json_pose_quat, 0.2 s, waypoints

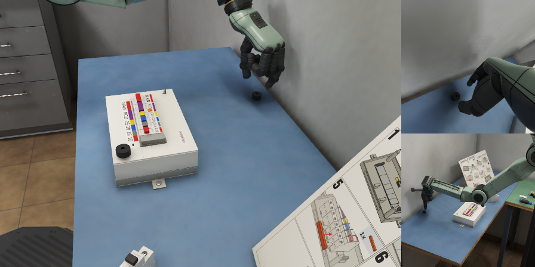R 526 -531 69, -1 1 -100, -26 -97 0, 29, tips 19 23 148, 19 89 150, 8 52 89, -13 49 80. Base. Camera -196 -732 451, 71 35 -61, 46 -89 3
{"arm": {"position": [0.526, -0.531, 0.069], "rotation": [0.002, -0.991, 0.131, 0.004], "gripper": 0.029, "thumb": [0.019, 0.023, 0.148], "index": [0.019, 0.089, 0.150], "middle": [0.008, 0.052, 0.089], "ring": [-0.013, 0.049, 0.080]}, "base": [0.000, 0.000, 0.000]}

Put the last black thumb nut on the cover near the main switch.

{"arm": {"position": [0.533, -0.534, 0.047], "rotation": [0.000, -0.992, 0.125, -0.002]}, "base": [0.000, 0.000, -0.001]}
